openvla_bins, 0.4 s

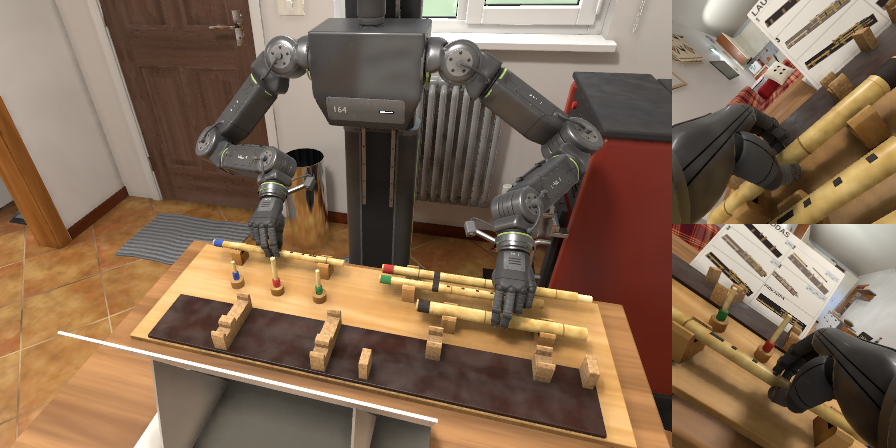R -129 60 934, 11 97 22, -27 25 -93, 10, tips 12 27 104, 20 49 105, 6 49 105, -8 34 53, -18 33 48. L 283 163 756, -5 96 27, 27 -24 93, 17, tips 13 -25 104, 20 -54 105, 6 -55 105, -8 -34 52, -17 -33 47. Base. Camera 632, -4 -82 -57

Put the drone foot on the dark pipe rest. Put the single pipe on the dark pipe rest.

126 93 93 128 128 128 0 128 128 128 128 128 128 127 127 128 128 128 127 128 128 126 126 113 115 128 128 128 8 128 128 128 128 129 128 128 129 128 128 128 127 127 128 127 128 128 128
